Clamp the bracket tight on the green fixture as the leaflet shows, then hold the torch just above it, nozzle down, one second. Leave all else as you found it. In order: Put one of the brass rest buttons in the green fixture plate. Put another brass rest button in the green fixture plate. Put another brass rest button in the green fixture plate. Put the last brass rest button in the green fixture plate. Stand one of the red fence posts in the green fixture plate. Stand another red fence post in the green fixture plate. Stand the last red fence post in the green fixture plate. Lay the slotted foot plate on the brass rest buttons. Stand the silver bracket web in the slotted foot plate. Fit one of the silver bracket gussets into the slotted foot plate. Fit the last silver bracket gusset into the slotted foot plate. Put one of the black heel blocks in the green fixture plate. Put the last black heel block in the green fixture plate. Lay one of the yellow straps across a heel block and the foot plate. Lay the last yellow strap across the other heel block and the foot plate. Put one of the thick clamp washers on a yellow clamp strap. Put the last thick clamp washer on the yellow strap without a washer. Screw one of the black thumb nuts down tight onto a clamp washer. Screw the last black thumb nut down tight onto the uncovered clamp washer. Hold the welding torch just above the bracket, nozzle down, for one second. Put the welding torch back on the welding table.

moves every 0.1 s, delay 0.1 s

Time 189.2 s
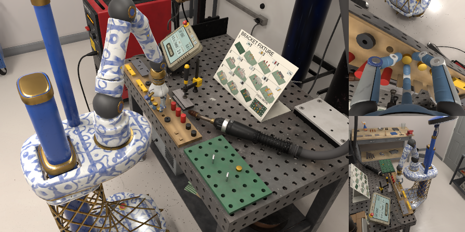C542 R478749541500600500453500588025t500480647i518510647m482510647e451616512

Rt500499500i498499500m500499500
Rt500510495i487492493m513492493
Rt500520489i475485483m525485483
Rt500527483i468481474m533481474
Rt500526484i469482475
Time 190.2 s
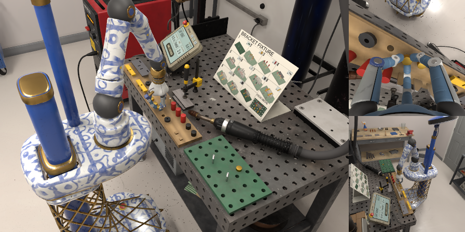C542 R479746541500600500453500588017t500484645i514508646m486509646e450615509

R519465480500503500500
R535476464500506500500
R544488454500508500500
R547496451500508500500
R547500451499507500500e516503499
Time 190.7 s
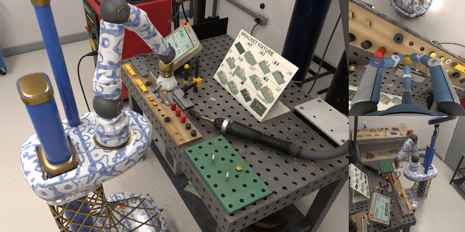C542 R491731528500600501459499591017t500484645i514508646m486509646e448609493

R548501450499508500500e519505503
R548500450499508499500
R548500449499508499500
R548500449499507499500
R548501449499508499500i469484475m530480475
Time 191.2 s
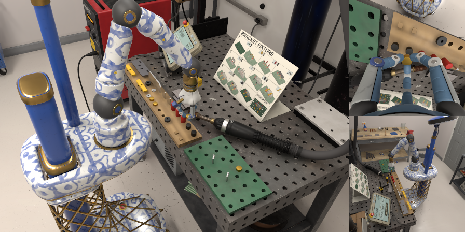C542 R515731503499600501472499596017t500484645i514508646m486509646e459611493

R548501449499508499500
R547501450500508499500e537517497
R548501449500507499500
R547501450499507499500t500525485i470483477
R545505453499508499500
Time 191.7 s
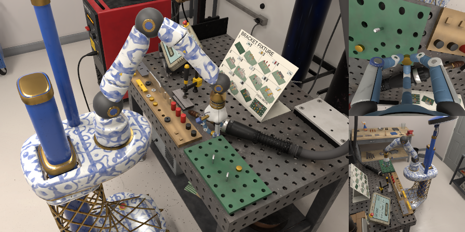C542 R540731477499600501485499599017t500484645i513508645m485509646e478619491

R540511458500507499500
R526520473500504499500
R511526488
R502524498
R500517500
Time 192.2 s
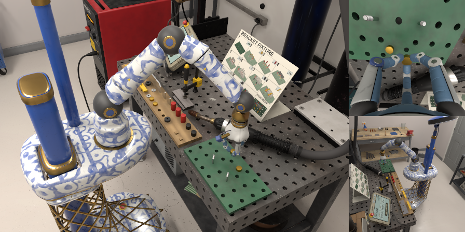C542 R556739460499600500494500600017t500484646i514508646m485509646e495631485

R500511500e504505503
R499507500
hold
hold
hold
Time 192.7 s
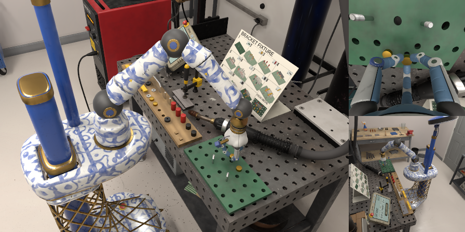C542 R556744459500600500494500600017t500484646i514508646m485509646e497633486

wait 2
R500501500
R500503500
R500504500
R500504500
R500504500
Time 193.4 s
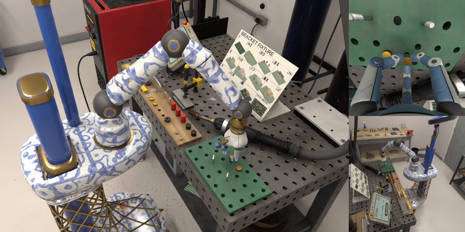C542 R556745460500600500494500600017t500484646i514508646m485509646e497634485

R500504500
R499505500
R499505500
R500504500
R500504500
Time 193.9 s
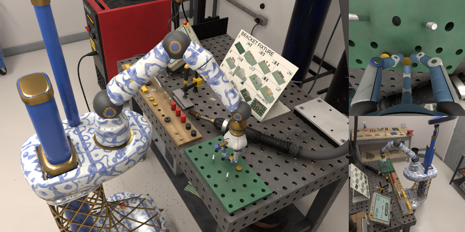C542 R556748460500600500494500600017t500484646i514508646m485509646e498635485

R500505500
R500505500
R500503500
hold
hold
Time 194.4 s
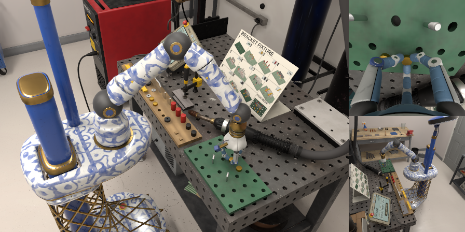C542 R556750460501600500494500600018t500483646i514508646m485509646e499636485

R500501500t500513494i483491491m517489490
R500500500t500499500i499500500m501500500
Ri501500500m499500500
R500498500t500499500i501501500m499500500
R500490500t500499499i501501499m499501499
R500480501t500498499i501501499m498501499
R498469503t500491500i508504500m493504500
R493465508
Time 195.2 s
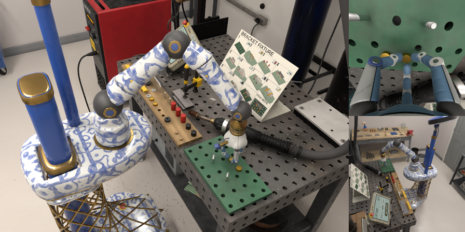C542 R556746460500600500494500600023t500481645i516510646m483510646e497634485

R480473523500497500500t500494501e474478513
R466485538500494501500
R458494547500493501500
R457498548500494501500
R457499548500494501500
